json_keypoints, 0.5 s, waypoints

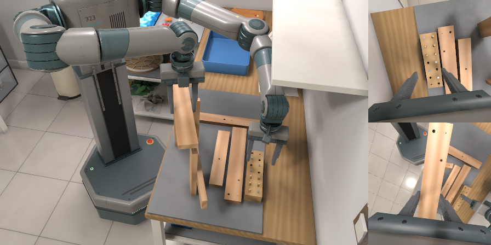R 556 62 1119, -1 0 -100, 45 89 0, 60. L 742 283 894, 0 -1 -100, -70 -71 1, 80. Base. Camera 1206 -343 1818, -60 38 -71, 54 84 -1
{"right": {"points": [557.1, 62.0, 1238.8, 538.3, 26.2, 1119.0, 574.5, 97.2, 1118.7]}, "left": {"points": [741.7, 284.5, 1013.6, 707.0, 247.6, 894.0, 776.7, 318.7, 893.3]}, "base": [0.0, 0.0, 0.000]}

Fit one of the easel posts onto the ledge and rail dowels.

{"right": {"points": [572.9, 97.0, 1214.8, 556.8, 66.5, 1094.7, 588.4, 128.4, 1094.9]}, "left": {"points": [741.9, 284.8, 1013.6, 707.1, 247.7, 894.0, 776.7, 319.0, 893.1]}}
